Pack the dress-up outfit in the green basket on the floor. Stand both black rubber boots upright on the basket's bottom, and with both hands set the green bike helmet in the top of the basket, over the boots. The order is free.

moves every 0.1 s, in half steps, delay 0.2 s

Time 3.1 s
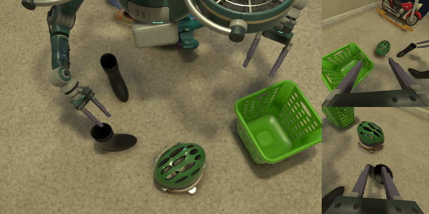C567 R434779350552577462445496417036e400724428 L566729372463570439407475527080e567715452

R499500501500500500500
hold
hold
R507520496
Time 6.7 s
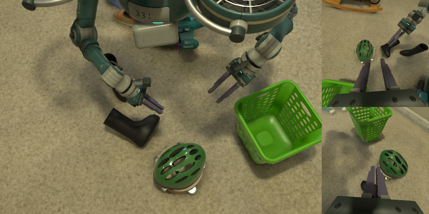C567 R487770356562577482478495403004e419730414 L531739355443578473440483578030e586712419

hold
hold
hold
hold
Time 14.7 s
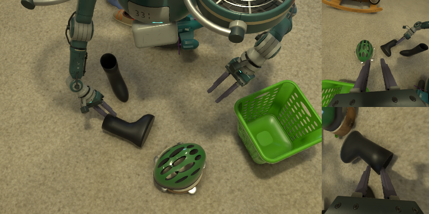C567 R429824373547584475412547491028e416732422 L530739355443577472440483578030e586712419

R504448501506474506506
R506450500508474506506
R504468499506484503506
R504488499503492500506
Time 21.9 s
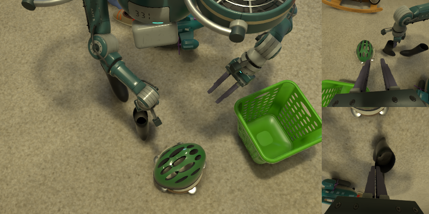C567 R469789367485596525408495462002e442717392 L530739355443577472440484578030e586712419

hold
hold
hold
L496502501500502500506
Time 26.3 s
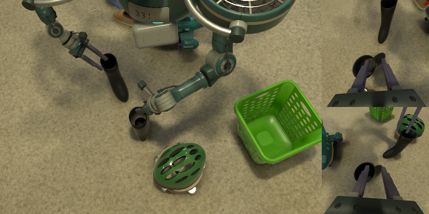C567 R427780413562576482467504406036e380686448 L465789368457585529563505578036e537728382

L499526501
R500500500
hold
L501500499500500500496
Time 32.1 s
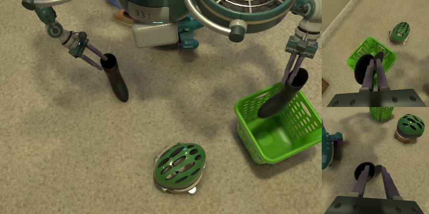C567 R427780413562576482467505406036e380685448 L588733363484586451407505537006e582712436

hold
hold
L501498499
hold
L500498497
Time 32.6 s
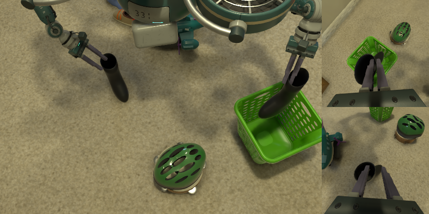C567 R427780413562576482467505406036e380685448 L589733364485586450407505536007e581713436

hold
hold
hold
L503530500
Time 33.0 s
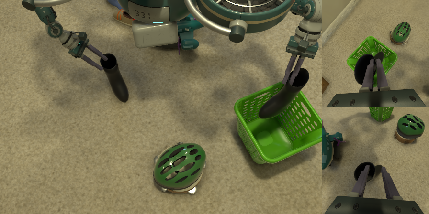C567 R427780413562576482467505406036e380685448 L589733363485586451407505536006e581713436

L503564500
L501594499
L501604499
L501612499
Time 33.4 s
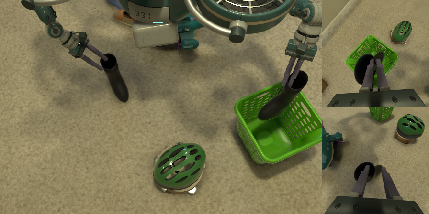C567 R427780413562576482467505406036e380685448 L589739363485586450407505536006e579715437

L503612500
L503610500
L503608500
L503596500
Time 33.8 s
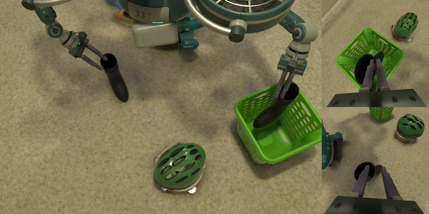C567 R427780413562576482467504406036e380685448 L589760363485585450407505536006e572721440

L503578500
L503562500501498499500
L503552500
L501544501
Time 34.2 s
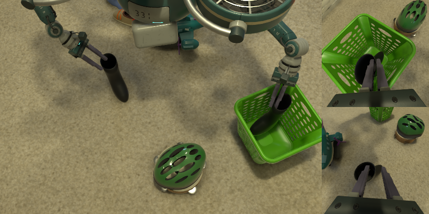C567 R427780413562576482467504406036e380685448 L590777363485585450407505536006e568725438

L501544501
L500542500e489514483
L500540500500500500521
L500526500
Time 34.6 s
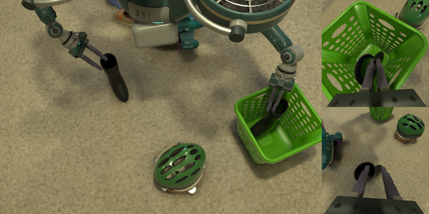C567 R427780413562576482467504406036e380685448 L590789363485586450407505536006e566727436

hold
hold
hold
hold
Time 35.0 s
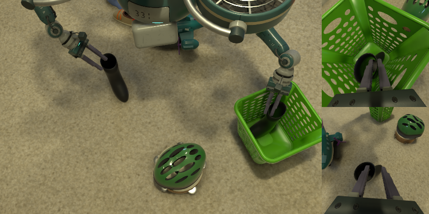C567 R427780413562576482467504406036e380685448 L590795362485586450407505536017e564729434

hold
hold
hold
hold
R508522497 L503474503
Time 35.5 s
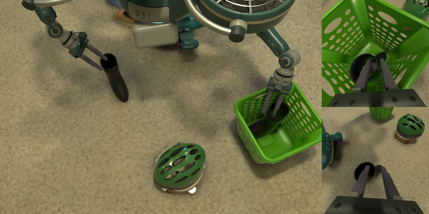C567 R427780413562576482467504406036e380685448 L590794363485586450407505536027e564729434

R516544496 L501448507500500500503
R520558494 L501426513500502500500
R516556496 L497420517500504500500
R511550497 L467418515499516501500
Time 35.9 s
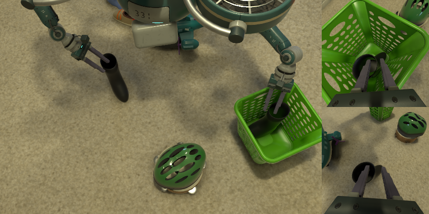C567 R429786413562576482467505406036e380689446 L590788363486586451407505536027e565727436

R506540500500500500496 L432422511497528503500e500484531
R501524499 L402436504497536503500
L390450497496538504500
L381458491496538504500
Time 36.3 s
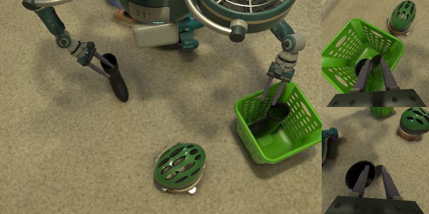C567 R431795412563576482467505406036e382698443 L582773366480585452412505547030e567723443

L383464487497538506500
R500500500501500501496 L383468481499538504500
L383470476497538506500e507516462
R500500500500500500496 L384474471496538504500
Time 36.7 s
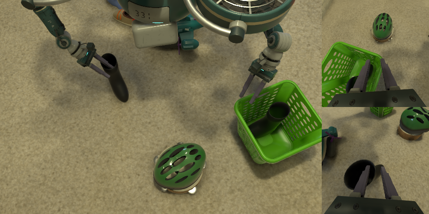C567 R431795412562576482467505406028e382699442 L560765364467584457426505567030e566723444

L381478469497538506500
R500500500500500500496 L381482474499538504500
R501500499 L381482483497538506500
R501500499500500500496 L383484496497538506500e487522434
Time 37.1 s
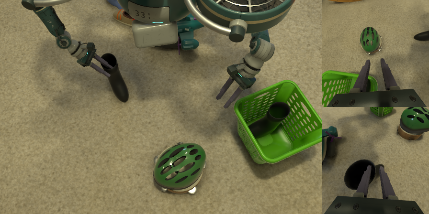C567 R431795412562576482467505406020e382699442 L537760359455582465445505583030e568726435

L381484508497538506500e477522438
R501500499500500500496 L380484518499538504500e470522439
L381482525499538504500e466520441
R501500496499500499497 L383482529500538506500e456520442
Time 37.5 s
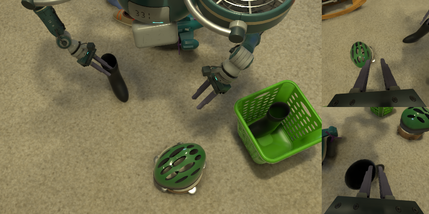C567 R431795412562577483467505406013e382699442 L515757359446581477467505594030e567730421

L384484534500538506500e448520445
R500500497500500500497 L384486537500538506500e439518448
L384486539500538506500e432516449
L390488539500536506500e429510455
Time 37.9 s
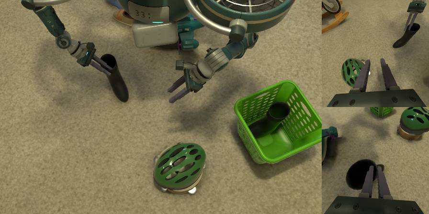C567 R431795412562576482467505406010e382699442 L492754365440579491491505599030e559734410

L397492538500534506500e429506460
L412498534501530504500e439502473
L436504524500522503500e455500483
L465504513500512503500
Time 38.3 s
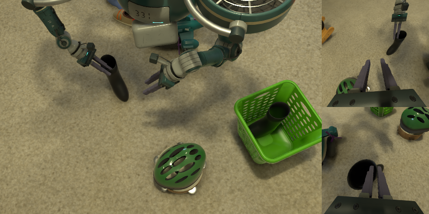C567 R431795412562577483467505406010e382699442 L473753371437578504512505599030e545736401

L487502504
L499500501
hold
R500500500
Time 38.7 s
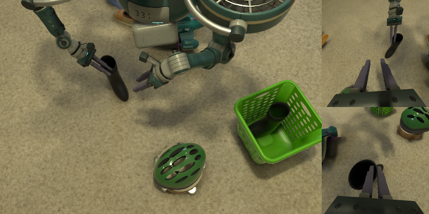C567 R431795412562577483467505406009e382699442 L465753374437577510522505597030e539736398

hold
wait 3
R509468486500498500500
R520438469
R534424443499496499500 L499500499
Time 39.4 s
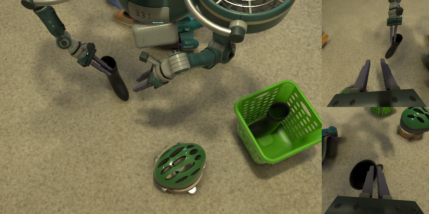C567 R431795412562577483467505406009e382699442 L465753374436577510522505598030e539736399

R548430427499494499500
R560444412 L499500499
R567456405500496500500
R569468403500496497500
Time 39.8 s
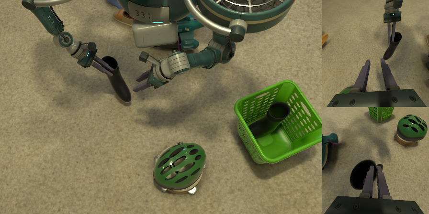C567 R436783403562577484470505405009e380693440 L464753374436577510522505598030e539736398

R569476403500496497500
R568480401499496499500e531520404
R568478401499496499500e538512402
R565476404499496499500
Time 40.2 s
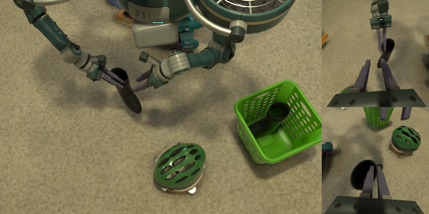C567 R449777385563577487474505404009e383696425 L465753374437577510522505598030e539736398

R561476411499496499500
R550478425
R537480446499498501497
R518488470
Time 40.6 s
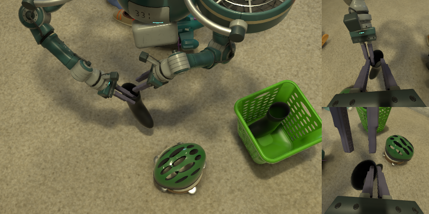C567 R462772366564576489477505403008e391698407 L465753374437577510522505598030e539736398

hold
R499500499499500499500
hold
hold
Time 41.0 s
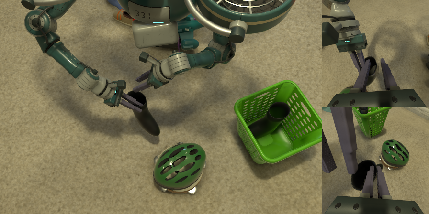C567 R468770359563577490478505403008e396698401 L465753374437577510522505598030e539736398

hold
hold
L492524500
L483548503
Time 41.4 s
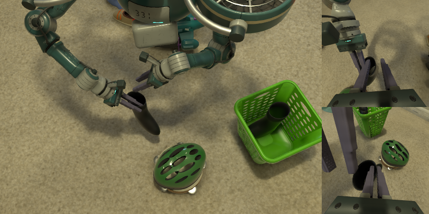C567 R468770359563577489478504402008e396699401 L465753374437577510522505598030e539736398

L479566504
L482564504
R500498500 L486556503
L493546501
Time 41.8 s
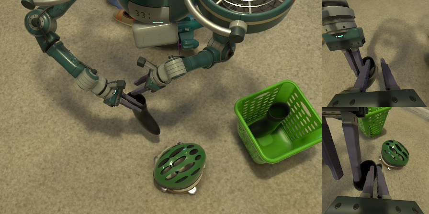C567 R467770359563577489478504402007e396699401 L461762375437577511522504597030e540736401

L497528500
hold
R500500500501500499500
L500500500500500500496
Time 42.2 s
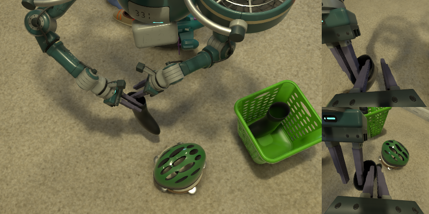C567 R468770359563577489478504402007e396699401 L460770375436577510522505597030e540737403

hold
R500498500
hold
hold
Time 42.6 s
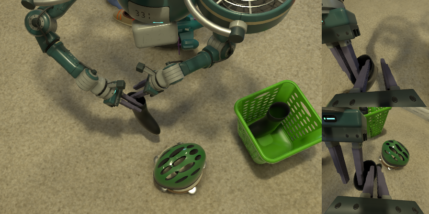C567 R467770359564576490478505403007e396699401 L460770375436577510522505597030e540737403

L500500500500500500496
hold
L500500500500500500496
hold
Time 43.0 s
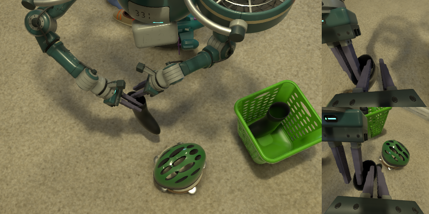C567 R468770359564576490478505402007e396699401 L460770375436577510522505598023e540737403

L500500500500500500496
hold
L499500501500500500496
hold
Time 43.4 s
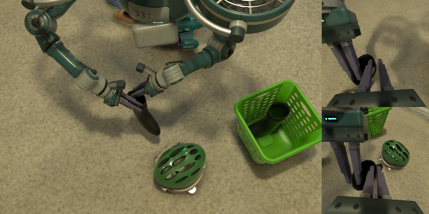C567 R468770359564576490478505403008e396699401 L460770375437577510522505598016e540737403

L500498503500500500497
hold
L500500503501502501497
hold
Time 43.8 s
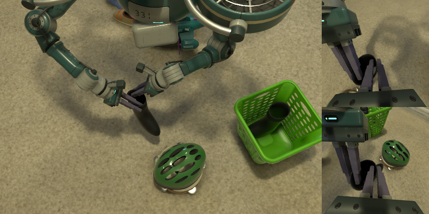C567 R467770359564576490479505402008e396699401 L460770375437577510521505598009e540737403

hold
L499498501500500500500
hold
hold
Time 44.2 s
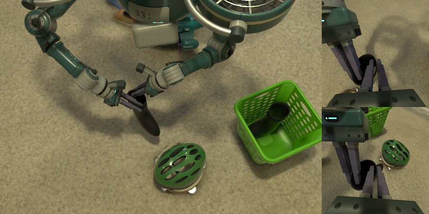C567 R467770359563577490478505403008e396699401 L460770375437577511522505597009e540737403

hold
R500498500500500500500
hold
hold
hold
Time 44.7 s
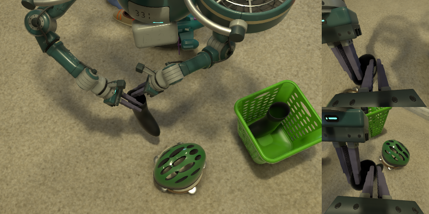C567 R467770359563577490478505403008e396699401 L460770375437577511522504598008e540737403

R500500497501500499520
hold
R499498496499502499500
R500498497
hold
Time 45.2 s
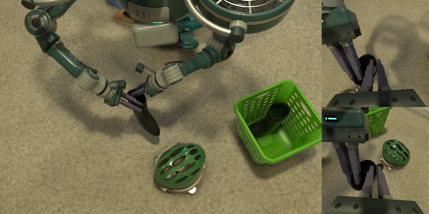C567 R467770359563577490478505402014e396699401 L460770375437577511522504597008e540737403

hold
hold
hold
hold
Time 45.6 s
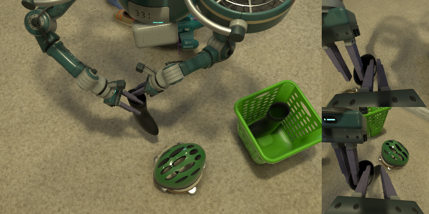C567 R467770359563577489478504403028e396699401 L460770375437577511522504597007e540737403

hold
hold
R497484500
R494460500
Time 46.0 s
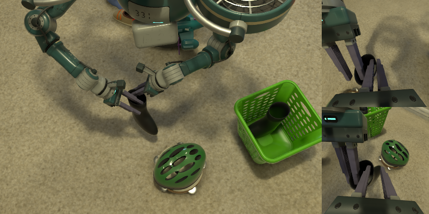C567 R467770359563577489478505403028e396699401 L460770375437577511522504597007e540737403

R484436501
R476424504
R462418510 L514486489500494500500
R448416515 L537466475500484500500
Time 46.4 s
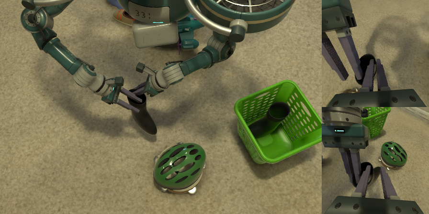C567 R466763359563577489478504403028e393695402 L460770375437577511522504597007e540737403

R429428525 L559444458500474500500
R416452535 L571430446500470500500
R414492541501498499500 L574422444500468500500e531492489
R419528541 L574418441499466499500
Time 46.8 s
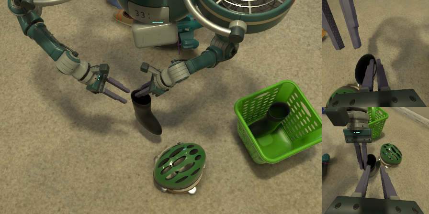C567 R456748362563577488477504403028e386687411 L466764371436577505513504599007e544737403

R442552530 L576418441499464499500
R472556517 L579420441499464501500e541478465
R494542506 L585422441499464501500e565462458
L588424441499466501500e575452456
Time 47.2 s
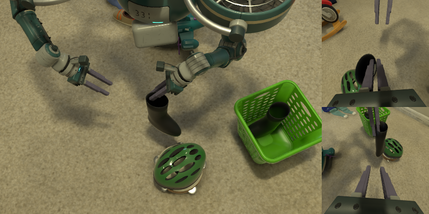C567 R441750369564576489478504403028e381687423 L480749360437577491491504599007e550734399

L591426444499466499500e578444465
L595432448499466499500e572446479
L598440454499466499500e575444496
L603448456500466500500
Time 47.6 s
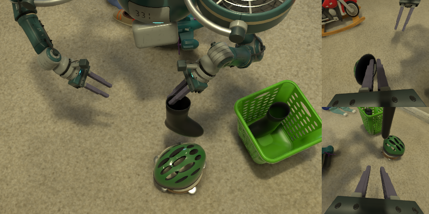C567 R441755370564576489478505402028e381688423 L497734349440577476467504594007e563726391

R499500501 L610458461500464500500
R500500500 L619468463500464500500e551470537
L622482469499464499500e545478548
L623492473499466499500
